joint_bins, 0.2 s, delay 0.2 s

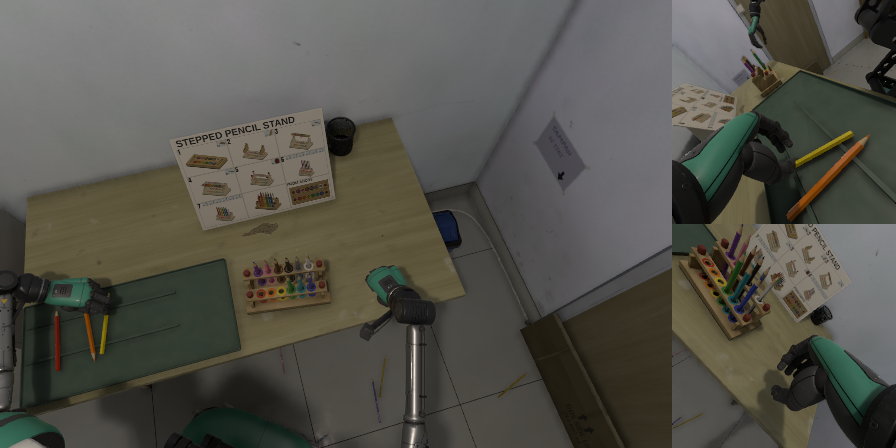R joints 48 36 -35 77 65 -66 -37, 607 -219 900, 10 -7 -99, 62 78 1, 24, tips 15 27 124, 21 66 125, 4 66 126, -13 67 122, -28 69 110. L joints -2 31 37 81 -103 103 90, 322 453 805, 3 -22 -98, -46 86 -21, 16, tips 15 -31 124, 24 -62 125, 7 -62 125, -10 -40 66, -22 -39 60. Torso joints 295. Base. Camera 271 -228 1937, 41 16 -90, 37 -93 1

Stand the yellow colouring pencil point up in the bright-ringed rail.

128 128 128 128 128 128 128 64 128 128 128 128 128 128 128 128 128 128 128 128 128 128 128 128 128 128 128 128 128 128 39 128 126 128 128 129 128 128 129 128 128 128 128 128 128 128 128 128 128 128
